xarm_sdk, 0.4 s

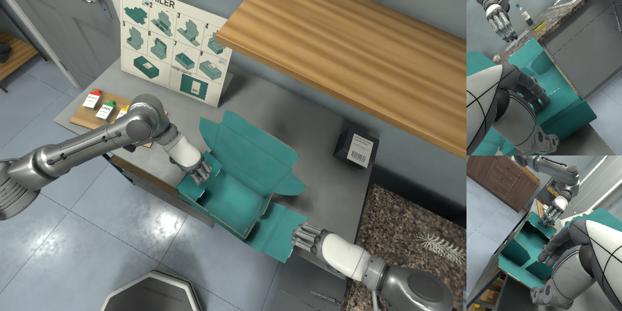R 542 -373 148, 15 24 -96, 27 92 27, 40, tips 14 23 134, 25 79 135, 7 79 135, -11 80 131. L 644 -15 79, -3 -14 -99, 29 94 -14, 48, tips 13 -18 134, 25 -84 135, 6 -81 135, -11 -85 131. Base. Camera 452 -132 738, 41 2 -91, 31 -94 12
right.set_servo_cartesian([542.3, -372.9, 147.6, 164.1, 4.2, 162.4])
right.set_gripper_position(331)
right.move_thumb(14.0, 22.6, 134.0)
right.move_index(24.7, 79.4, 135.0)
right.move_middle(6.7, 78.8, 135.4)
right.move_ring(-11.2, 79.7, 131.3)
left.set_servo_cartesian([643.6, -14.8, 78.8, -171.7, 0.5, 162.8])
left.set_gripper_position(395)
left.move_thumb(13.2, -18.0, 133.9)
left.move_index(24.8, -83.9, 135.3)
left.move_middle(6.4, -80.8, 134.5)
left.move_ring(-11.2, -84.5, 131.3)
base.move(0.0, 0.0, 0.0)

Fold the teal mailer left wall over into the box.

right.set_servo_cartesian([596.4, -291.8, 129.8, 175.3, 17.2, 163.1])
right.set_gripper_position(234)
right.move_thumb(14.5, 28.7, 134.0)
right.move_index(24.8, 72.2, 135.1)
right.move_middle(6.7, 74.9, 135.4)
right.move_ring(-11.2, 72.5, 131.3)
left.set_servo_cartesian([643.8, -11.7, 67.3, -173.0, -0.1, 162.8])
left.set_gripper_position(411)
left.move_thumb(13.4, -17.8, 133.9)
left.move_index(24.9, -84.4, 135.2)
left.move_middle(6.5, -84.8, 138.7)
left.move_ring(-11.2, -84.5, 132.0)
